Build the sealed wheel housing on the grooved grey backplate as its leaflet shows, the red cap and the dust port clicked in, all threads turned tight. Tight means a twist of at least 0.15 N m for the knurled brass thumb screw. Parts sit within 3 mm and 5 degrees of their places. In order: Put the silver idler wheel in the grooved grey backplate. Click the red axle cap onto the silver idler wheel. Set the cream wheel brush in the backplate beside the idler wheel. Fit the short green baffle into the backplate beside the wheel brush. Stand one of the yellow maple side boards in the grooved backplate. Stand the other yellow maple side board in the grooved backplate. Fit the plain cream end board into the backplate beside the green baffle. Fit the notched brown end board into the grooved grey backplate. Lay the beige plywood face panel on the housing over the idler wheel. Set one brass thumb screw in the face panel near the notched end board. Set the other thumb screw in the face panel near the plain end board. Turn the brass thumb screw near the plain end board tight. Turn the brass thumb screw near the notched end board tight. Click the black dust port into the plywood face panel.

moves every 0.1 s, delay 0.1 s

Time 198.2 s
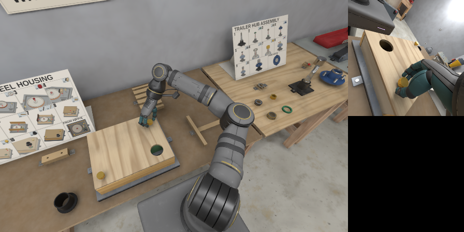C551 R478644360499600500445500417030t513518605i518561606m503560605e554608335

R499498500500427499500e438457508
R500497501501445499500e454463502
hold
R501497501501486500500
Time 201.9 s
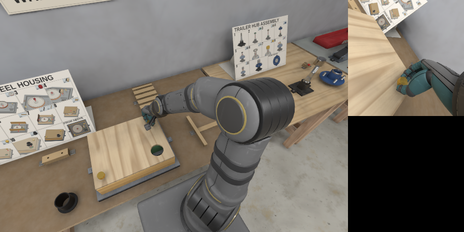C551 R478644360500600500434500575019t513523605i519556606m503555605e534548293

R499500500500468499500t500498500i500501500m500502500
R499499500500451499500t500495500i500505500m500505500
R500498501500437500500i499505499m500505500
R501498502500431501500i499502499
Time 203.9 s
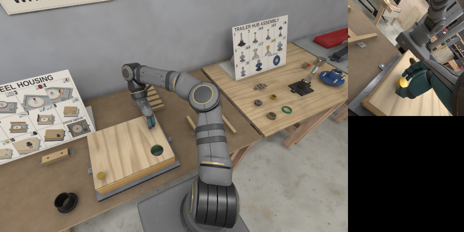C551 R478644360500600499539499408030t512518604i518561605m503560605e527588337

R501500500500501500500t500502500i499498500m500497500
R501500500500502500500t500505500i499495500m500495500
R501500500500504500500m500494500
R500500500500506500500t500505500i500495500m500495500
R500499500500512500500t500501500i500499500m500499500
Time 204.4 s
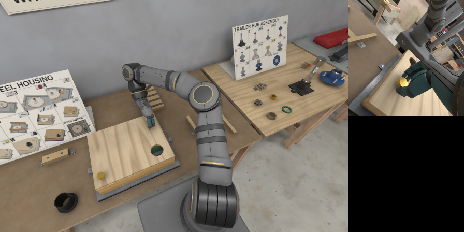C551 R478644360500600500538499408023t513521605i517557605m503556606e527588337

R500499500500520500500t501508498i500496499m500498499
R501500500500535500500t502518494i500490496m500495497
R501500500500550500500t503526490i499484494m501492496
R501499500500562501500
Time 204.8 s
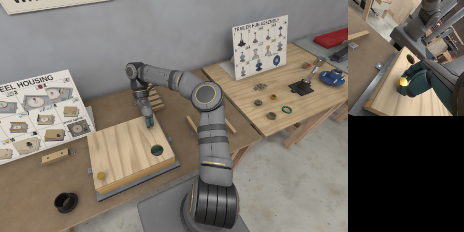C551 R478644360500600500521500402018t512523604i518555605m503553605e530588337

R501499499500568501500t504525490i499484494m501492497
R501499499500570501500
R500499499500570500500m500492497
R500499500499570500500
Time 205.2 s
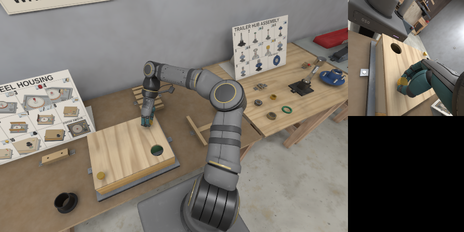C551 R478645360500600501455500411017t512524604i517554605m504553605e543582332

R500499500499570500500
R500499500500570501500
R500499500500570501500
R501499500500570501500
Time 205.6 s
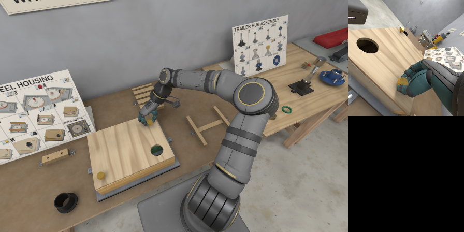C551 R478645360500600500407500465017t512524604i517554605m503553605e554571321

R501499500500570500500
R501500500500570500500
R501500500500566500500
R501500500501549500500
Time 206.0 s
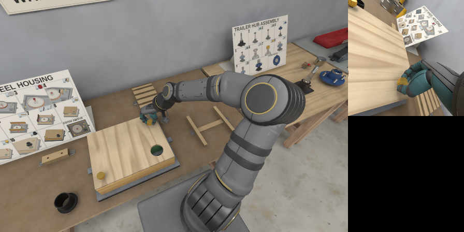C551 R478645359500600500407500538017t512525604i517554605m503553605e547555304

R501499500
R501499500501512500500
hold
hold
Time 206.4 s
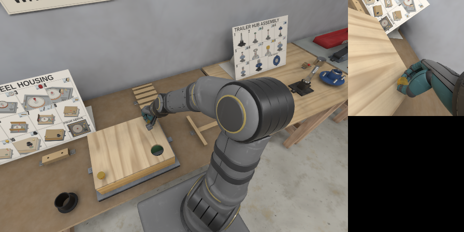C551 R478645360500600500431500573016t513525604i518555605m503553605e533548293

hold
R501500500500500500500
hold
hold
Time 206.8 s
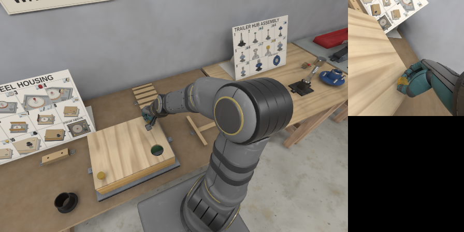C551 R478645360500600501433499574016t513525604i518555605m503553605e533548293

hold
R500499500500497500500t502520493i499485495m501493497
R500499500499495500500t501509498i500494499m500497499
R500499500499490499500t500499500i500501500m499500500
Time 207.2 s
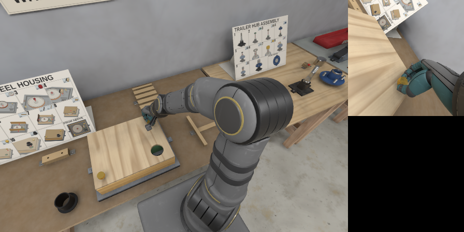C551 R478645360500600501432499574017t513525604i517555605m503554605e533548293

R500500500499484499500t500499500m500501500
R500500500500467499500t500498500i500501500m500502500
R500500500500450500500t500498500i500501500m501502500
R500499501500436501500t500495500i500504500m500504500
